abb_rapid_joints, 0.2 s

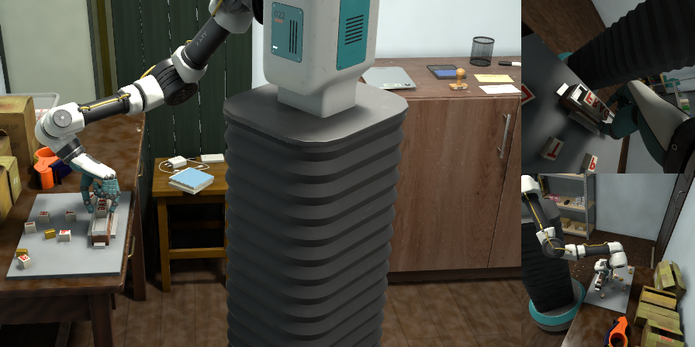R joints 5 39 80 74 -108 -149, 304 -387 821, 22 27 -94, -78 63 0, 22, tips 15 21 124, 15 72 125, 6 45 69, -9 41 61, -22 40 54. Torso joints 449. Base. Camera 1103 974 1712, -62 -63 -46, -72 70 1
MoveAbsJ [4.7,38.8,79.9,74.3,-108.3,-149.2], vmax, fine, tool0;
g_MoveTo 21.9;
Set_thumb [14.6,21.5,124.4];
Set_index [15.0,72.1,125.2];
Set_middle [6.2,44.6,68.6];
Set_ring [-9.5,41.2,60.7];
Set_little [-21.5,40.3,54.2];
Set_torso [449.5];
Set_base [0.0,0.0,0.0];

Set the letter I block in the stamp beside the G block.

MoveAbsJ [4.5,39.2,80.4,74.9,-108.3,-148.8], vmax, fine, tool0;
g_MoveTo 22.3;
Set_thumb [14.7,21.4,124.4];
Set_index [15.0,73.0,124.9];
Set_middle [6.2,44.6,70.6];
Set_ring [-9.5,40.3,62.2];
Set_little [-20.5,38.3,57.2];
Set_base [0.0,0.3,0.0];
